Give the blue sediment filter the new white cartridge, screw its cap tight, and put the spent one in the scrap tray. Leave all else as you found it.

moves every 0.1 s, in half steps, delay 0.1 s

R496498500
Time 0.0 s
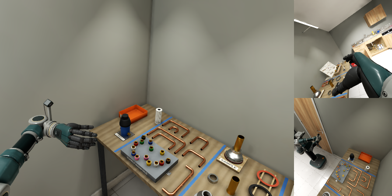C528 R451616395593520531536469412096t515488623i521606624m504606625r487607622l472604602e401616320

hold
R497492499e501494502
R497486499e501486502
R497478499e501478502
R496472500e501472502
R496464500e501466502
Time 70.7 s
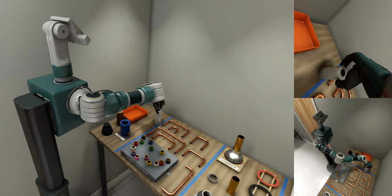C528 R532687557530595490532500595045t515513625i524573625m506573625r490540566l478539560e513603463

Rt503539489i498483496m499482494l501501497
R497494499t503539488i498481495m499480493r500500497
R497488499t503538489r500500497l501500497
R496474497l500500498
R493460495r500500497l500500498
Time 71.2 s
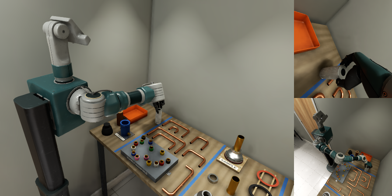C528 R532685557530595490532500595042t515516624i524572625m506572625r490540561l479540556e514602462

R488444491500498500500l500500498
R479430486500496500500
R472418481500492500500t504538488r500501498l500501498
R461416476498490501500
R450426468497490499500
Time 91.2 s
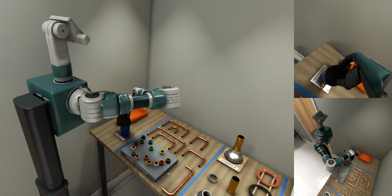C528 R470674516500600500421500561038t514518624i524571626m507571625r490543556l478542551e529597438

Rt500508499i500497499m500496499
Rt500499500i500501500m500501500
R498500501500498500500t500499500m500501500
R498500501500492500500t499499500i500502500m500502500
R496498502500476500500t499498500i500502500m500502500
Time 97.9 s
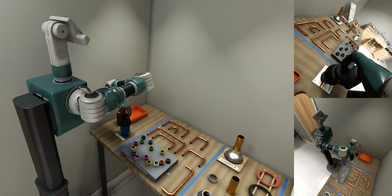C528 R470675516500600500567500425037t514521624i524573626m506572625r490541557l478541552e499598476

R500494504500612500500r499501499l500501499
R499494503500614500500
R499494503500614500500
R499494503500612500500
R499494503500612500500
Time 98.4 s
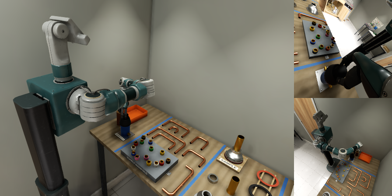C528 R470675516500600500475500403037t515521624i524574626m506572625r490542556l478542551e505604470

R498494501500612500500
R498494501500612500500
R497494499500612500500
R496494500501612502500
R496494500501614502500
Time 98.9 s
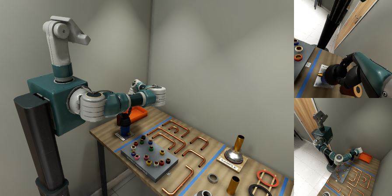C528 R471675516501600499406501467037t515521624i524573626m506572625r490542556l478542551e520606453

R496496500501614502500
R495496498500608500500
R495496498501590502500
R495496498501566502500
R495496498503538501500
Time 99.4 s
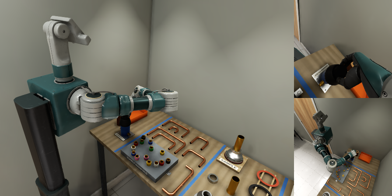C528 R471675516500600499415501552037t515521624i524573626m505572625r490542556l478542551e529599438

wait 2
R494496501
Rt505528492i498484496m500486495r500501500
Rt501510498i499495499m500495499
R493498499t500499500i500501500m500501500r500499500
R493500499500498500500t500499500r500499500
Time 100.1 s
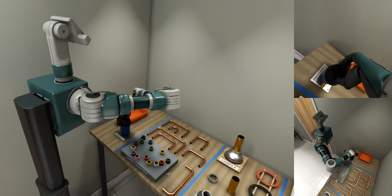C528 R471675517500600500421500561038t514519624i524573626m505572626r490543556l478542551e529598438

R496500500500492500500t500499500i500502500m500502500
R496500502500474500500t501499500i500503500m500503500
R496498502503454501500t501496500i500506500m500506500r500500501l500499501
R496498502503426501500t501492500i500508500m500509500r500499504l501497503
R496498502502404499500i500506500m501506500r500501505l501497504
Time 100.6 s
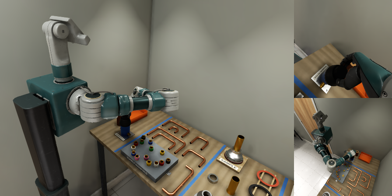C528 R470675516500600500409500541048t515515624i524578626m505577626r490541556l478542551e527603441

R496498502500392500500t500497500i500503500r500499506l501499505
R496496502500388500500l500500503
R496496500500388500500t500501500r500500502l500500502
R497498499502388499500t500501500r500500502l500500502e436492583
R499498498502390499500r500500502
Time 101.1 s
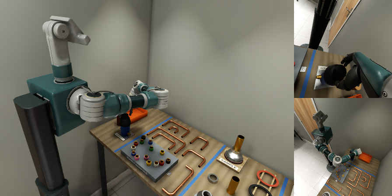C528 R470675517499600500414499449057t515510624i524583626m506582626r490541563l478539557e514607461

R499498498501390497500r500500502
R499498498501390497500r500500502l501500502
R502500499501388497500
R502500499501388497500
R500500500501390497500
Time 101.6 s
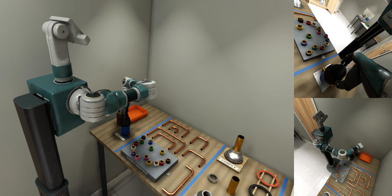C528 R470675517499600500494500400057t515511624i524583626m506582626r490541566l479539559e501603474

R499500498499390498500e475468521
R501500497499390498500
R501500497500390500500
R501500497500390500500
R501500497500390500500
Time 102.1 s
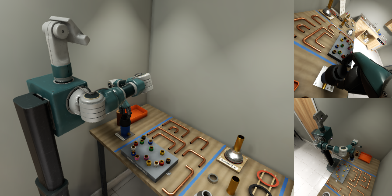C528 R470675517500600500580500440057t515511624i524583626m506582626r490541566l479539560e499594476

R501500497498390501500
R501500497498392501500
R498502496498392501500e545482462
R496502497499390503500e566506441
R496502497499390503500
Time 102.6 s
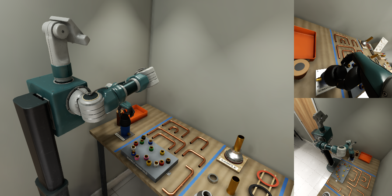C528 R470675517500600499595500532057t515511624i524583626m506582626r490541566l479539560e509587467

R499500498501390502500
R497496499502390504500
R496498500500392504500
R496498500502394504500e548488426
R498498501502412504500e541508434
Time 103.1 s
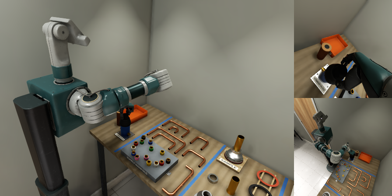C528 R470674516500600499526501597057t515511624i524583626m506582626r490541566l479539560e522582450

R501498502502436504500e531516449
R499500503501466502500
hold
hold
hold
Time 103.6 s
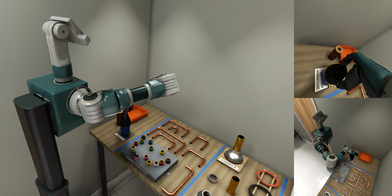C528 R470674517500600500486500599057t515511624i524583626m506582626r490541566l479539560e526583443

Rt500503500i500498500m500497500
R497500499t500505500i500495500m500495500
Rt500505500m500495500
Rt500505500i500495500m500494500
R497500499500502500500t500504500i500494500m500494500
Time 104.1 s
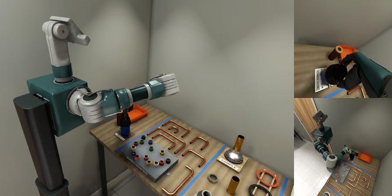C528 R470674517500600500487500599048t515515624i524578626m506577626r490541566l479539560e526583443

R497500499500506500500t500504500i500494500m500494500
R496500497500522500500t500504500i500494500m500500499
R496500497499544498500t500499500i500498499m500498499
R496502497499574498500t501513498i499492498m500492497r500500499l500500499
R497502499498598496500t503526493i498485496m499484495r500500497l500500497
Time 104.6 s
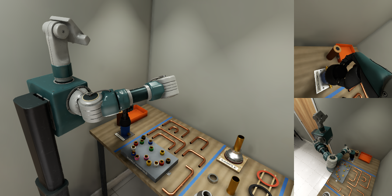C528 R470674517500600500509500600042t515518624i525575626m506575625r490541566l479539560e525589446

R499502498500608496500t504536488i497480495m499481493
R497500499500610496500r500500497
R497500499500610496500t503535488i497480495m500482494r500500497l501501498
R498498501498612496500l501501498
R498498501498612496500r500500497l501501498e441536560
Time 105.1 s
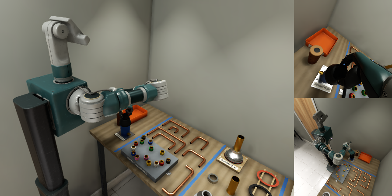C528 R470675517499600500587500550037t515521624i525573625m506573625r490540562l479540556e513601463

R499498498501610497500r500500497l500500498e440500558
R499498498501610497500e441464555
R500496500501612497500r500501497l500500498e445458549
R498496501501612497500e454474537
R498494501501610497500
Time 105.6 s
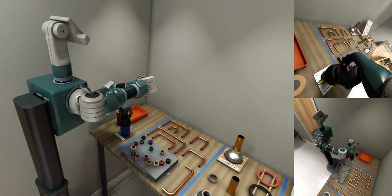C528 R470675517499600500590501456037t514521624i525573625m506573625r490541558l479540553e500597475

R498494501501610497500m500481493r500501499l500501499e483512511
R498494501500610500500e496508502
R496494502502610499500
R496494502502612499500t506534488r499501499l500501499
R496494502500612500500
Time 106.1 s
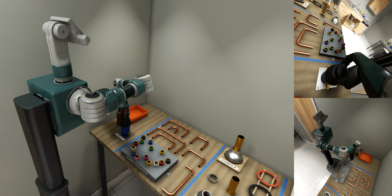C528 R470675516500600500513500401037t513521624i525573626m506573626r490542557l478541552e500601474

R496494502500610500500
R496494502500610500500
R496494502502610499500
R496494502501612502500
R496494502501612502500
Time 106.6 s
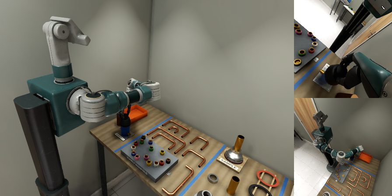C528 R471676516501600499425500433037t515521624i525573626m506573626r490543556l478542551e514604462

R496494500500612500500
R496494500500610500500
R496496500500610500500
R496496500500608500500
R496496500500590500500
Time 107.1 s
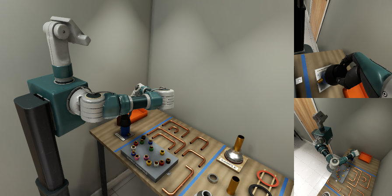C528 R471676516501600500403501525037t516521624i525573626m506572626r490543556l478542551e527600442

R496496502501566502500
R496496502501536502500
Re503486496
hold
R496496502500500500500t503536488
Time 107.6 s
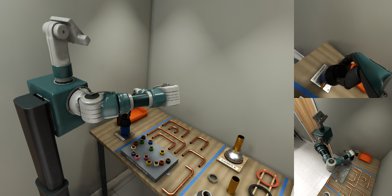C528 R470676516500600500420500561037t515520624i525572626m506572625r490543556l478542551e529593440

Rt501528492i497485496m500486495
Rt500510498i499495499m500495498
R496498502t500499500i500501500m500501500
Rt500499500
R497500499500492500500t500499500i500502500m500502500
R497502499500474500500t500499500i500503500m500503500
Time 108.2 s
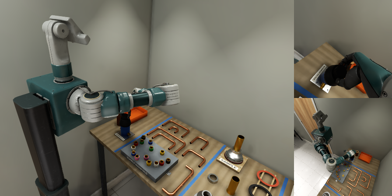C528 R470675517500600500419500559042t516517625i525574626m506573626r490543556l478542551e529594440

R496502500500452500500t500496500i500506500m500506500r500499501l500499501
R496500500500426500500t499492500i499508500m500509500r500497503l500500503
R496498500500404500500m500507500r500498506l500499504
R496496500500392500500t500497500i499503500r500499504l501498506
R496496500500388500500m500501500r500500503l501498503
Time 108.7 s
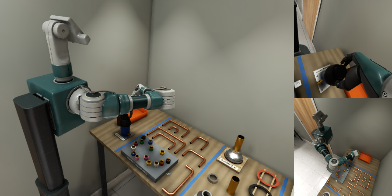C528 R471676517500600500400500496058t515510625i524583626m506583626r490540561l478541555e523604449

R496498500502388499500t500502500r500500502l500499502
R496498497502388499500r500500502l500500502
R498498496500388500500r500500502e434490575
R499498498499390498500r500500502
R500500500501390497500r500500502
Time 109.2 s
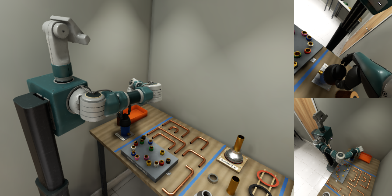C528 R470675517499600500448499415057t515511625i524582626m506583626r490540564l478540559e508603468

R499500498501390497500r500500502
R501500497501388497500l501499501
R501500497501388497500
R499500498499390498500
R499500498499390498500e485462515
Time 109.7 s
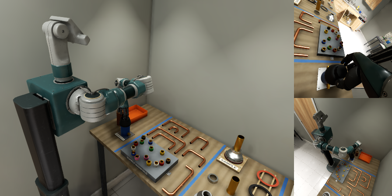C528 R470675517500600500542500409056t515511625i524582626m506583626r490540566l479539560e498598476

R501500497500390500500
R501500497500390500500
R501500497500392500500
R501500497500392500500
R498500496498390501500e533472473
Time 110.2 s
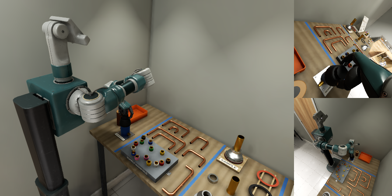C528 R470675517500600501599500484056t515511625i524582626m506583626r490540566l479539560e500588475

R498502496498390501500e556500456
R496502497499390503500e575526436
R499502498499390503500e574518427
R499500498501390502500
R497498499501392502500
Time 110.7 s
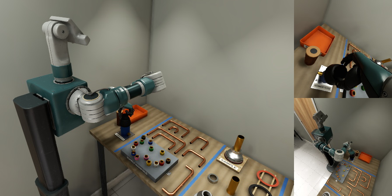C528 R470675516500600500568500573056t515511625i524582626m506583626r490540566l479539560e516588460

R496498500502392504500
R496500502500394504500e549486423
R498498501502412504500e538504436
R499498503502436504500e527512453
R499498503501466502500
